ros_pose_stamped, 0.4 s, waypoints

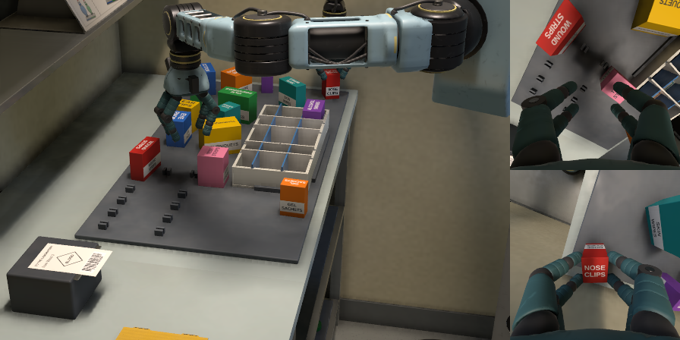R 550 -336 78, 1 0 -100, 72 69 1, 32, tips 19 -24 131, 19 24 131, -19 24 131, -19 -24 131. L 559 259 135, 0 0 -100, -51 -86 0, 49, tips 19 32 131, 19 -32 131, -19 -32 131, -19 32 131. Base. Camera -385 1480 810, 48 -75 -45, -84 -54 0
right_pose: {position: {x: 0.5502, y: -0.3364, z: 0.0776}, orientation: {x: 0.394, y: 0.919, z: 0.002, w: 0.002}}
right_gripper: {position: 0.0322}
right_thumb: {thumb_x: 0.0186, thumb_y: -0.0241, thumb_z: 0.1309}
right_index: {index_x: 0.0186, index_y: 0.0242, index_z: 0.1312}
right_middle: {middle_x: -0.0186, middle_y: 0.0243, middle_z: 0.1309}
right_ring: {ring_x: -0.0186, ring_y: -0.0243, ring_z: 0.1310}
left_pose: {position: {x: 0.5591, y: 0.2592, z: 0.1354}, orientation: {x: -0.964, y: 0.266, z: 0.001, w: 0.001}}
left_gripper: {position: 0.0485}
left_thumb: {thumb_x: 0.0186, thumb_y: 0.0325, thumb_z: 0.1306}
left_index: {index_x: 0.0186, index_y: -0.0323, index_z: 0.1310}
left_middle: {middle_x: -0.0186, middle_y: -0.0324, middle_z: 0.1310}
left_ring: {ring_x: -0.0186, ring_y: 0.0322, ring_z: 0.1310}
base: {forward: 0.0000, left: 0.0000, turn_left: 0.000}

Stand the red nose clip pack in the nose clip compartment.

right_pose: {position: {x: 0.5422, y: -0.3137, z: 0.1432}, orientation: {x: 0.286, y: 0.958, z: -0.001, w: 0.000}}
right_gripper: {position: 0.0174}
right_thumb: {thumb_x: 0.0186, thumb_y: -0.0197, thumb_z: 0.1293}
right_index: {index_x: 0.0186, index_y: 0.0169, index_z: 0.1288}
right_middle: {middle_x: -0.0186, middle_y: 0.0187, middle_z: 0.1293}
right_ring: {ring_x: -0.0186, ring_y: -0.0184, ring_z: 0.1296}
left_pose: {position: {x: 0.5591, y: 0.2593, z: 0.1355}, orientation: {x: -0.964, y: 0.266, z: 0.001, w: 0.001}}
left_thumb: {thumb_x: 0.0186, thumb_y: 0.0323, thumb_z: 0.1306}
left_index: {index_x: 0.0186, index_y: -0.0326, index_z: 0.1310}
left_middle: {middle_x: -0.0186, middle_y: -0.0325, middle_z: 0.1311}
left_ring: {ring_x: -0.0186, ring_y: 0.0323, ring_z: 0.1311}
